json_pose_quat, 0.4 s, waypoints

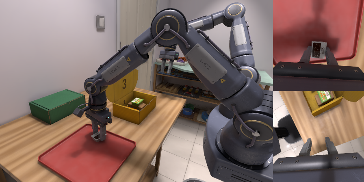R 468 -228 980, 0 27 -96, 94 -34 -9, 41. L 565 281 801, 0 1 -100, 98 -21 0, 40. Base. Camera 190 683 1226, 43 -82 -38, -88 -48 4
{"right": {"position": [0.468, -0.228, 0.980], "rotation": [0.110, -0.813, -0.566, -0.079], "gripper": 0.041}, "left": {"position": [0.565, 0.281, 0.801], "rotation": [0.003, -0.778, -0.629, -0.002], "gripper": 0.040}, "base": [0.000, 0.000, 0.000]}

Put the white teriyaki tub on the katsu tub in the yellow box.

{"left": {"position": [0.557, 0.268, 0.868], "rotation": [0.003, -0.816, -0.578, -0.001], "gripper": 0.037}}
